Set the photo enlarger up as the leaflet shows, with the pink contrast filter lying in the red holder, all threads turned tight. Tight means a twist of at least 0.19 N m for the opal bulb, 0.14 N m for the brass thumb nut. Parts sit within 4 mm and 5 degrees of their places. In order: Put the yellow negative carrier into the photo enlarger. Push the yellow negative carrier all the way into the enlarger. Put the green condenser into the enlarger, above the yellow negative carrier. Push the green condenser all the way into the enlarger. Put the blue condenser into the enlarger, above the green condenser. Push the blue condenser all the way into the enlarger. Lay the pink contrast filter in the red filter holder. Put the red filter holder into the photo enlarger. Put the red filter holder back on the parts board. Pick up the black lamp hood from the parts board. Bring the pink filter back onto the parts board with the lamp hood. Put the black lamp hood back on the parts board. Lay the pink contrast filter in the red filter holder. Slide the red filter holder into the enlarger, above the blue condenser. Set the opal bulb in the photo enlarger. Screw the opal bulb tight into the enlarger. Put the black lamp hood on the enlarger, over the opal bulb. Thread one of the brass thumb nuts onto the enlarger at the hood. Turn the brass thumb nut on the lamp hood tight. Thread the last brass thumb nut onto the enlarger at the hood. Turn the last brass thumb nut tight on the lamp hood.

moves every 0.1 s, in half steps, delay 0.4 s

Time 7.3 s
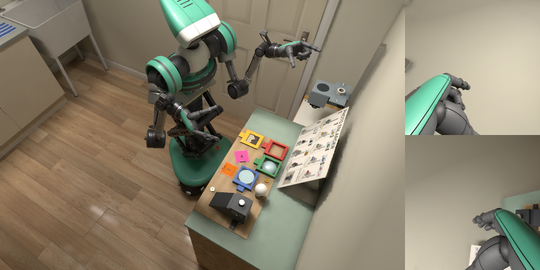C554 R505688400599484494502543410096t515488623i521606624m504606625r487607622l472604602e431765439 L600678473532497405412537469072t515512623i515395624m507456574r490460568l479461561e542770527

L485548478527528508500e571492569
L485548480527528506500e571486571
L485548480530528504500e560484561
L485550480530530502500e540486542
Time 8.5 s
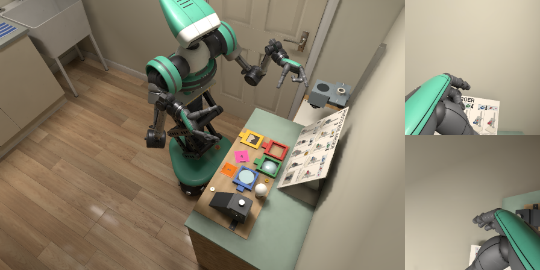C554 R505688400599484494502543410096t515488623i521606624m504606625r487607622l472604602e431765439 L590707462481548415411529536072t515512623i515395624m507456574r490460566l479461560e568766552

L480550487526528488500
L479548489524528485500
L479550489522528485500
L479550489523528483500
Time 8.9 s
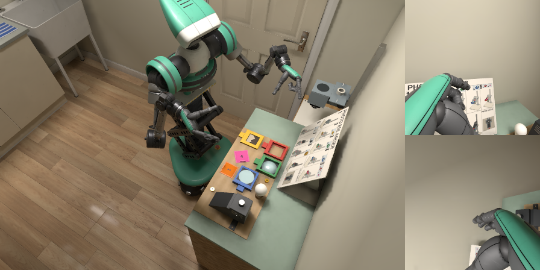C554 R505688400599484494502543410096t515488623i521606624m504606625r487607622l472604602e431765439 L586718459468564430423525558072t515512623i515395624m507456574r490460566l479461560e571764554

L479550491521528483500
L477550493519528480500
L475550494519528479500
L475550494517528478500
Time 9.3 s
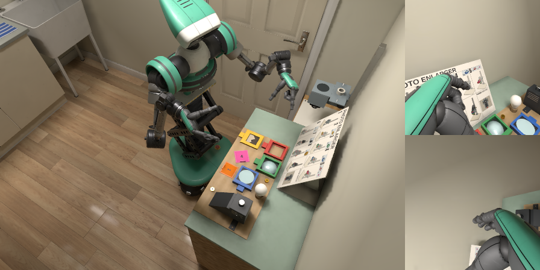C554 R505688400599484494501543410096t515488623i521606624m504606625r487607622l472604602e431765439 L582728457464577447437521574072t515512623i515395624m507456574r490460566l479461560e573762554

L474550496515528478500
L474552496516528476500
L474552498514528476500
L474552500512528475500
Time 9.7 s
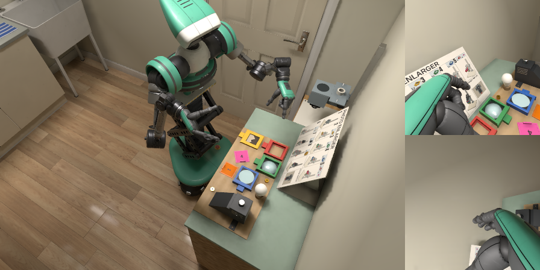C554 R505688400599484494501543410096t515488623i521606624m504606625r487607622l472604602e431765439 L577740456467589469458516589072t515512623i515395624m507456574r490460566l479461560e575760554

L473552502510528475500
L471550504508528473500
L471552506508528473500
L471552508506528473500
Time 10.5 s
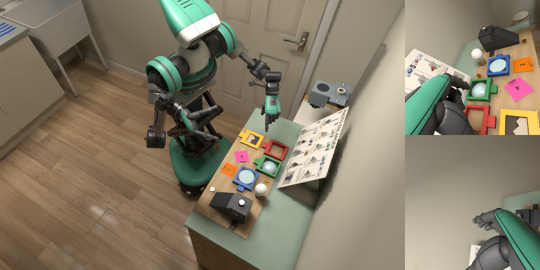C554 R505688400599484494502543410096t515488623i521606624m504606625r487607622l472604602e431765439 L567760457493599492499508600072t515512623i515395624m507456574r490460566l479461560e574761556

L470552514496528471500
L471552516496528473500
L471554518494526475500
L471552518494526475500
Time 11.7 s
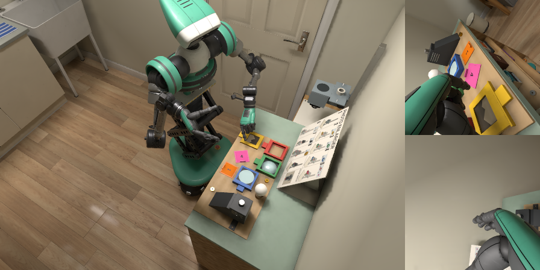C554 R505688400599484494502543410096t515488623i521606624m504606625r487607622l472604602e431765439 L553789464537590478551500586072t515512623i515395624m507456574r490460566l479461560e571766573

Le466532497
Le448546495
L500500500e441548491
Le439544489
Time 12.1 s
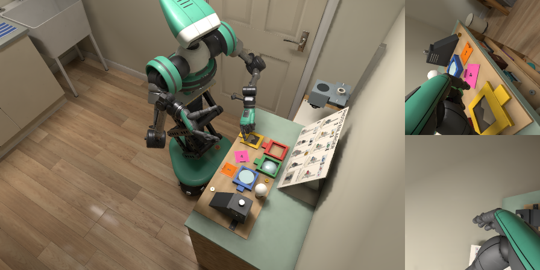C554 R505688400599484494502543410096t515488623i521606624m504606625r487607622l472604602e431765439 L553789464536591478551500586072t515512623i515395624m507456574r490460566l479461560e571767573

Le457530492
hold
hold
L503506496
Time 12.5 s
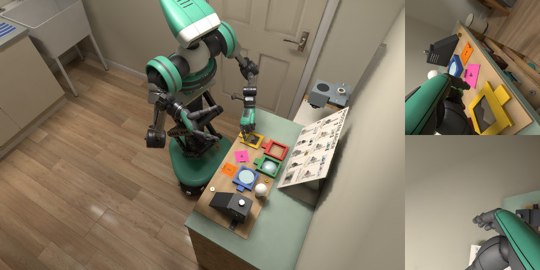C554 R505688400599484494502543410096t515488623i521606624m504606625r487607622l472604602e431765439 L553789464536591478551500586072t515512623i515395624m507456574r490460566l479461560e559776571

L503514492500498498500
L503526490
L501536490498498498500
L501540492498498500500
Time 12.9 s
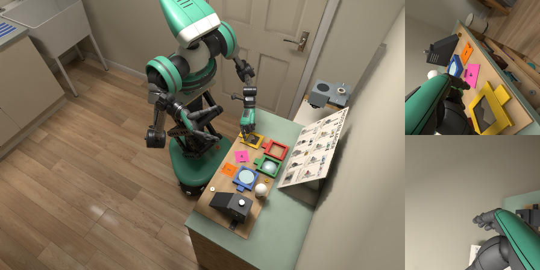C554 R505688400599484494502543410096t515488623i521606624m504606625r487607622l472604602e431765439 L553790464536591479551500586072t515512623i515395624m507456574r490460566l479461560e557778571

L503536496
L502526498
L500518500
hold
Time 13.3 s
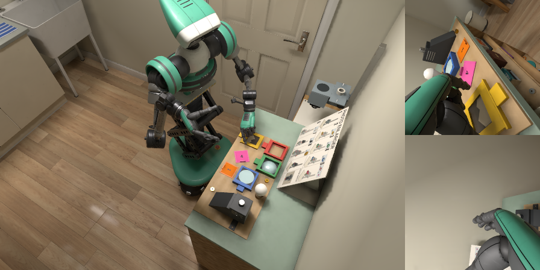C554 R505688400599484494502543410096t515488623i521606624m504606625r487607622l472604602e431765439 L554797462538590479550500587072t515512623i515395624m507456574r490460566l479461560e555779571

L500504500
hold
hold
Lt501497501i500508502
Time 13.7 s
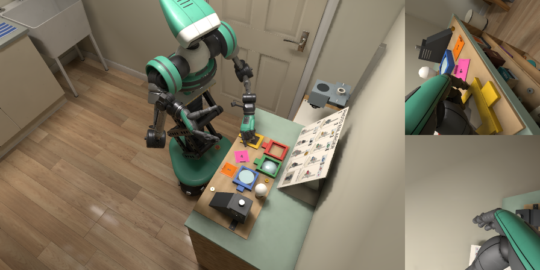C554 R505688400599484494502543410096t515488623i521606624m504606625r487607622l472604602e431765439 L554800462538590478550500587072t514513623i515395624m507456574r490460566l479461560e554779572

Lt501495502i500510502
hold
Li501509501
Lt501494501i501508501
Lt501493501i501508501
Lt501496501i501509501
Lt501492502i501511502
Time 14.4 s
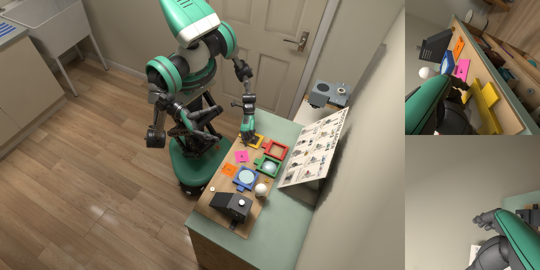C554 R505688400599484494502543410096t515488623i521606624m504606625r487607622l472604602e431765439 L554800462537590478550500587069t514511623i514399624m507456574r490460566l479461560e554779572

Lt502478503i502525502m500500498r500500497l500500498
Lt502463503i503538500m500500497l501500497
Lt502459501i503542498m500500497r500500497
L502504502t503459500i504542497m500500497r500500497l501499497
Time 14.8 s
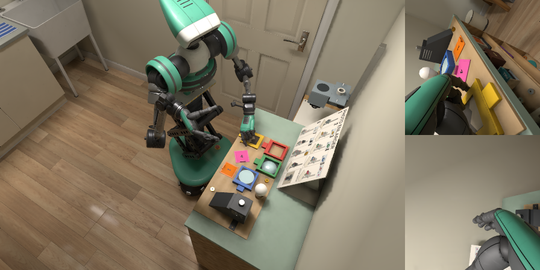C554 R505688400599484494502543410096t515488623i521606624m504606625r487607622l472604602e431765439 L554800462537590478550501587065t514509623i514401624m507456574r490460566l479461560e554779572

L502502502t503460500i504543497m500500497r500500497
Li504542497m500500497r500500497l500500498
Lm500500497r500500497l500500498
hold
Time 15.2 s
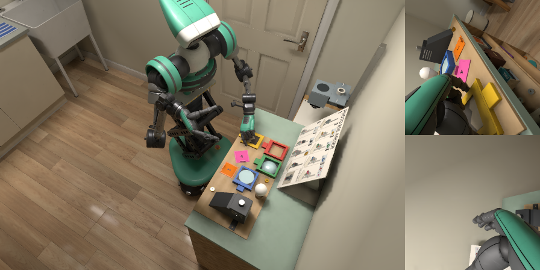C554 R505688400599484494502543410096t515488623i521606624m504606625r487607622l472604602e431765439 L554800462537590478550501587062t513506624i514402625m507456571r490460564l479461557e554779572

Lm500500497r500499497l500499498
L500502502
L500496502
L500488502m500499497r500499498l500499498
L500472502
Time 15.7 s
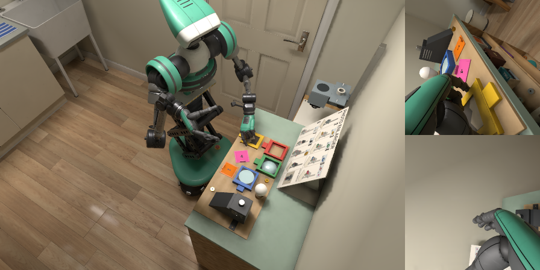C554 R505688400599484494502543410096t515488623i521606624m504606625r487607622l472604602e431765439 L554800462538590478550500587061t514505625i515402625m507456567r490460559l479460554e554779572

L500454500
L500442500r499498499l500499499
L500440500
L500452500
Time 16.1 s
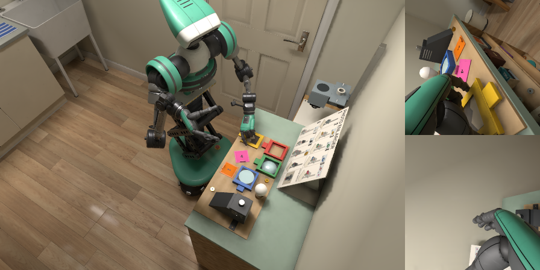C554 R505688400599484494502543410096t515488623i521606624m504606625r487607622l472604602e431765439 L554797462537590479550500587062t515506625i516403625m507455563r490459557l478459551e555779572

L500466500
L500482500
hold
hold
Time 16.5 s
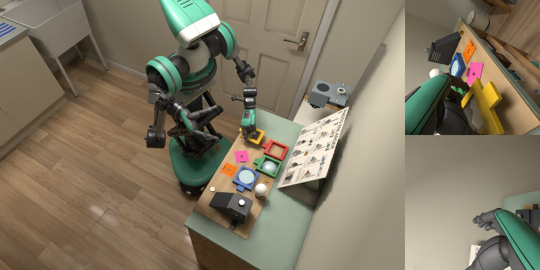C554 R505688400599484494502543410096t515488623i521606624m504606625r487607622l472604602e431765439 L554787462538590479550500587062t515506625i516403625m507455563r490457556l478458551e558777568

L508502511
L519504525
L536508548e504496555
L547512565e505490578
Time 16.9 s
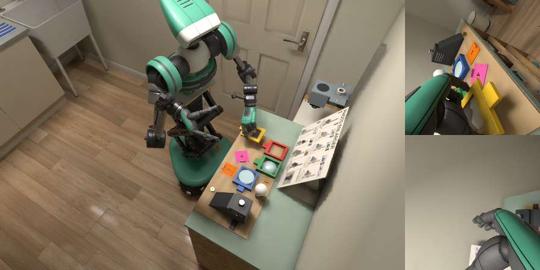C554 R505688400599484494502543410096t515488623i521606624m504606625r487607622l472604602e431765439 L554784462537590479550500587062t515506625i516403625m507455563r490457556l478458551e558777567

L557516579500500498500e507482594
L563516584
L564516586
L564516586
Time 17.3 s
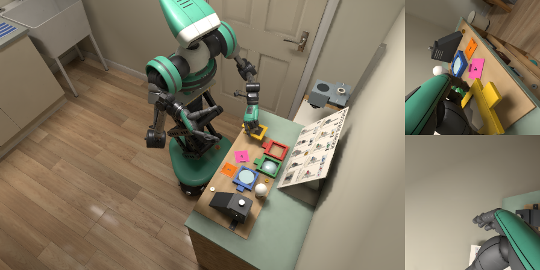C554 R505688400599484494502543410096t515488623i521606624m504606625r487607622l472604602e431765439 L559786469537590479550500587062t515506625i516403625m507455563r490457556l478458551e559776572

L564516586e495452594
L565516584
L565516584500498500500
L564518586e480452572
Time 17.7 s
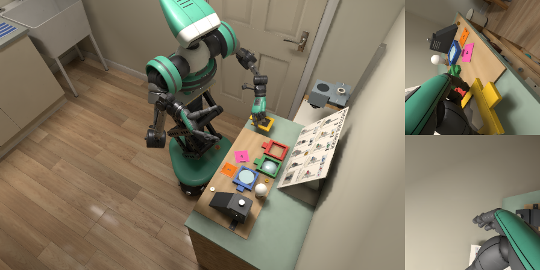C554 R505688400599484494502543410096t515488623i521606624m504606625r487607622l472604602e431765439 L574790488538590478550500587062t515506625i516403625m507455563r490457556l478458551e561768598

L564518586500500498500e471464561
L566516586500500498500e467476548
L567516584
L567516584
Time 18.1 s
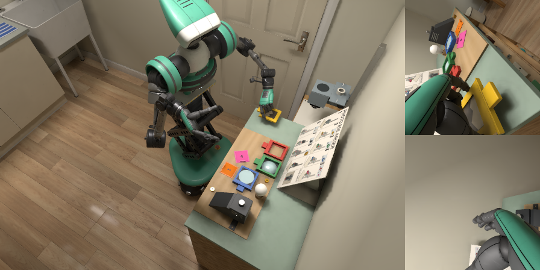C554 R505688400599484494502543410096t515488623i521606624m504606625r487607622l472604602e431765439 L587793505538590478549501587062t515506625i516403625m507455563r490457556l478458551e558758615

L566518586
L564516586500500498500
L564518586
L565516584
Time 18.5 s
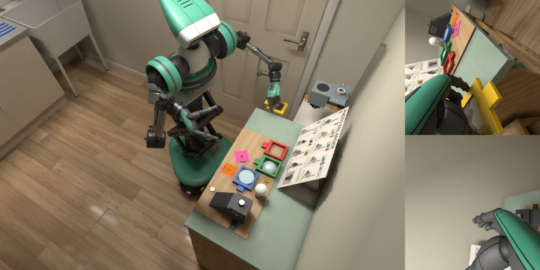C554 R505688400599484494502543410096t515488623i521606624m504606625r487607622l472604602e431765439 L601797523538589477550501587062t515506625i516403625m507455563r490457556l478458551e551754623

L566516586
L567516584
L564516578500498498500t503461500
L563514566
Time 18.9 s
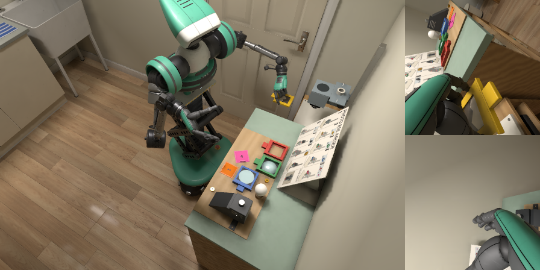C554 R505688400599484494502543410096t515488623i521606624m504606625r487607622l472604602e431765439 L614800541539589477550501587062t515506625i516403625m507455563r490457556l478458551e547755625

L559510543
L554506518e542484486
L540502500
L527498492t500461500i502542497
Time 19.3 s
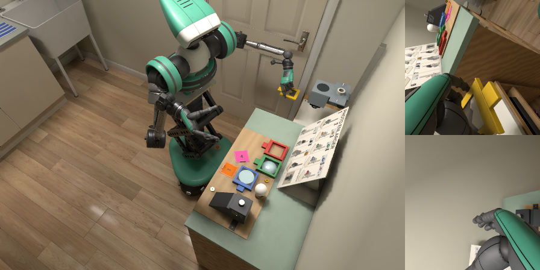C554 R505688400599484494502543410096t515488623i521606624m504606625r487607622l472604602e431765439 L627804556539589476549501587062t516506625i516403625m507455563r490457556l478458551e549755623

hold
hold
hold
hold
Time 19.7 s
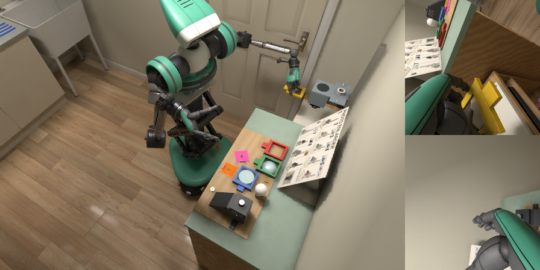C554 R505688400599484494501543410096t515488623i521606624m504606625r487607622l472604602e431765439 L636805558539589477549501587062t517506625i515403625m507455563r490457556l478458551e555753621

L504498499t499461500
L509498495500500498500
L515496494501502496500
L519496493501502494500
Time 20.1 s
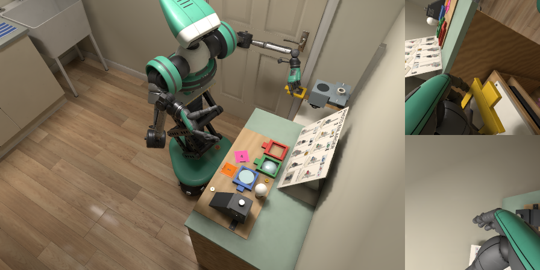C554 R505688400599484494502543410096t515488623i521606624m504606625r487607622l472604602e431765439 L636804558540589477549501587062t517506625i515403625m507455563r490457556l478458551e557753620

L521494491501502494500
L520498491
L520498491t498461500
L518498490500500498500
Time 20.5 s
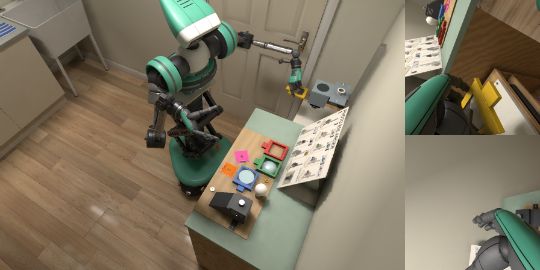C554 R505688400599484494501543410096t515488623i521606624m504606625r487607622l472604602e431765439 L639804557541588477550499587062t516506625i515403625m507455563r490457556l478458551e559752619

L518498488
L520498489
L526498488
L533496484
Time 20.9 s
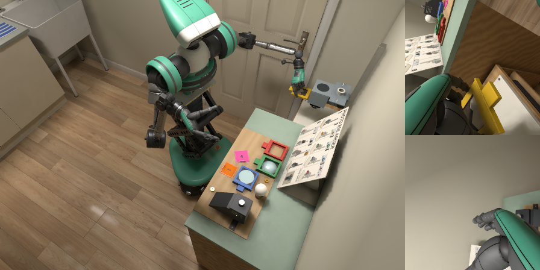C554 R505688400599484494501543410096t515488623i521606624m504606625r487607622l472604602e431765439 L643804554543587477551498586062t514506625i515403625m507455563r490457556l478458551e562752616

L530498486
L520502491
L508500497
hold
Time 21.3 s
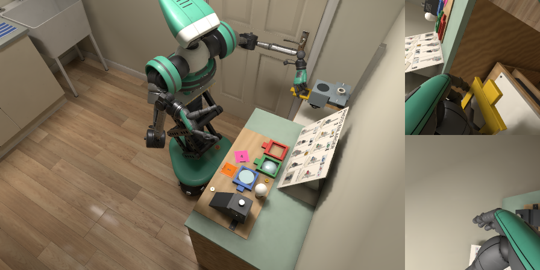C554 R504688400599484494502543410096t515488623i521606624m504606625r487607622l472604602e431765439 L647804552543587477551498586062t516505625i515403625m507455563r490457556l478458551e566752612

hold
L500498500
Lt500471502i502533500
Lt500490502i501511502
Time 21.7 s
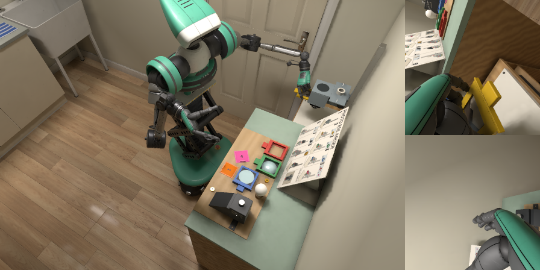C554 R505688400599484494501543410096t515488623i521606624m504606625r487607622l472604602e431765439 L650804550543587477551498586062t514505625i515403625m507455563r490457556l478458551e568752610

Lt500501500i500499500
Lt500501500i500499500
L500498502t500501500i500499500
L497490506498500500500t500501500i500498500
L492484513496500497500t500504499i499494499m500501502r500501501l500501501
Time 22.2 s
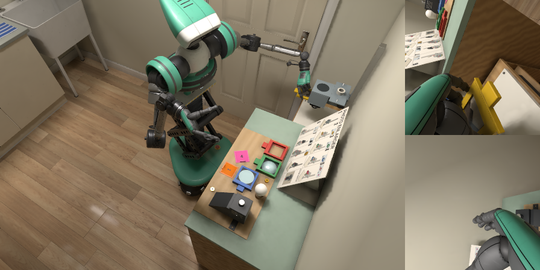C554 R505688400599484494501543410096t515488623i521606624m504606625r487607622l472604602e431765439 L650804550543587477551498586063t514507624i515402625m507455563r490457556l478458551e568752610

L480486540493500491500t501504499i500493498m500501506r500501502
L468494566490500484500i500496499r500502506l501502505
L459502587486500482500m500500506r500501504l501501504
L458508593487498480500m500500506r500502505l501502506e415526540
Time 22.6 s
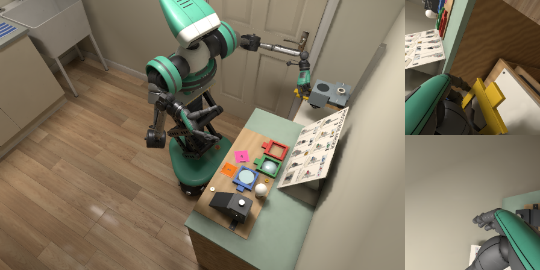C554 R505688400599484494502543410096t515488623i521606624m504606625r487607622l472604602e431765439 L650803551543587476551499586066t514508624i515399624m507455563r490457556l478458551e567751612

L467520578490498484500r500501505
L481528550493500489500m500500504l500501504
L506526517r500500502
L527516492r500499501
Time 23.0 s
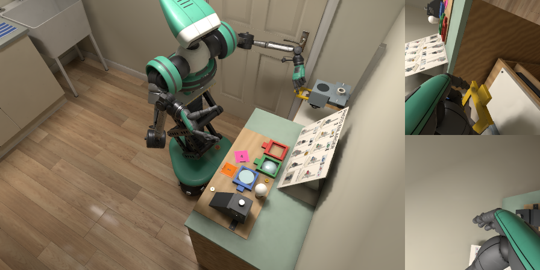C554 R505688400599484494502543410096t515488623i521606624m504606625r487607622l472604602e431765439 L645801562551581471550499586072t515512623i515393623m507456569r490459560l478460555e556754619

L542506476500500500500i500501500
L546500472r500500501l501500500
L548496473i499502501
L546494474
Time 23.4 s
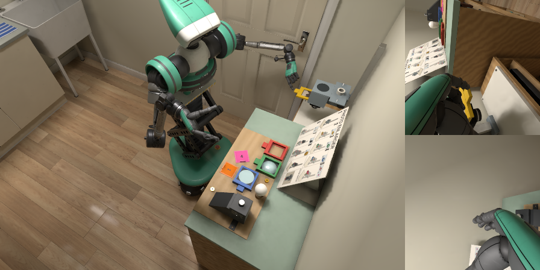C554 R505688400599484494502543410096t515488623i521606624m504606625r487607622l472604602e431765439 L641805574558574467550500587072t515512623i515394623m507456574r490460565l478461559e547758622

L542494478
L535496481
L526496486
L515498492
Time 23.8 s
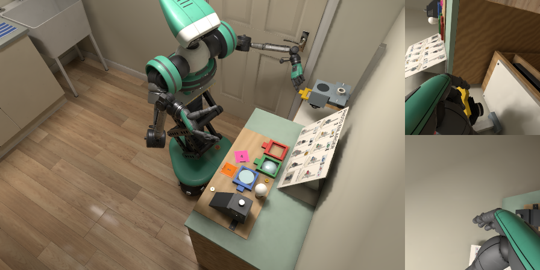C554 R505688400599484494501543410096t515488623i521606624m504606625r487607622l472604602e431765439 L651806568558574466550500586072t515512623i515394623m507456574r490460566l479461559e559757615

L502496498
L489494507
L469488518e469498536
L454484526
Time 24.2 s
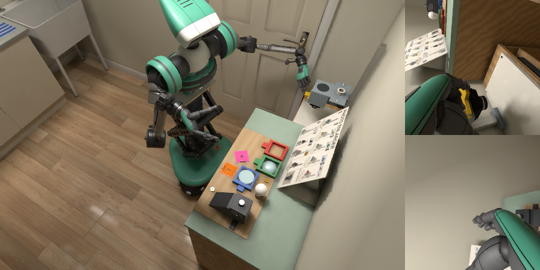C554 R505688400599484494501543410096t515488623i521606624m504606625r487607622l472604602e431765439 L657805564557575466550500586072t515512623i515394624m507456574r490460566l479461559e564756611

L454484524
L465486517
L480494509
hold
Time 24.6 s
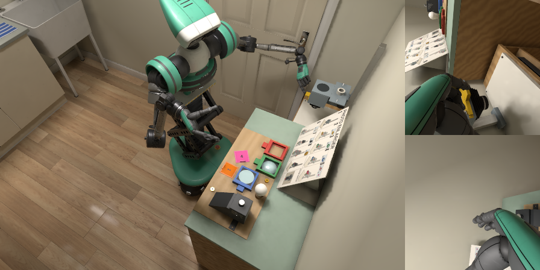C554 R505688400599484494502543410096t515488623i521606624m504606625r487607622l472604602e431765439 L654804566558575467550500587072t515512623i515394624m507456574r490460566l479461559e559756616

L500500500
hold
hold
Li501500500m499501504
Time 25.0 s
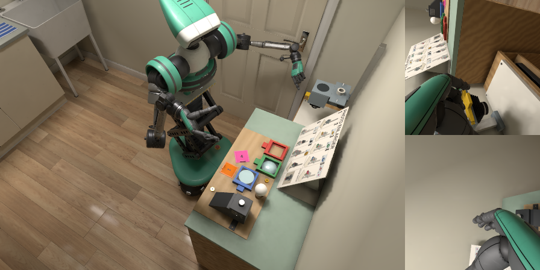C554 R505688400599484494502543410096t515488623i521606624m504606625r487607622l472604602e431765439 L648802570558574467550500587072t515512623i515394624m507456574r490460566l479461559e554756619

Li504500500m498495522
Li507499500m498472544
Li507498500m501448545
Li502498499m503447529
Li502497499m500465508
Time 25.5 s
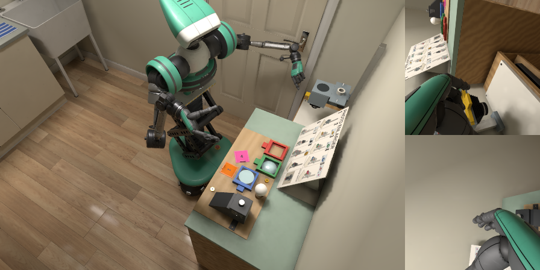C554 R505688400599484494502543410096t515488623i521606624m504606625r487607622l472604602e431765439 L648802570558574467550500587071t515512623i516395624m506457577r490460566l479461559e554756619

Lm500481500
hold
L498498498
L494496487
